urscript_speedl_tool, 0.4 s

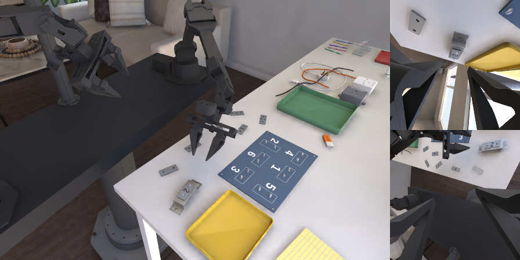R -186 309 559, 47 84 29, -17 40 -90, 66. L 20 517 518, -36 68 -64, 86 -3 -51, 42. Camera 613, 0 63 77, 100 -1 0

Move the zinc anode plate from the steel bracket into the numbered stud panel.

speedl(in_tool([0.000, 0.000, 0.000, 0.00, 0.00, 0.00]), a=5) # right
rq_move(0) # right
speedl(in_tool([0.003, -0.004, 0.089, 0.03, -0.01, 0.13]), a=5) # left
rq_move(104) # left
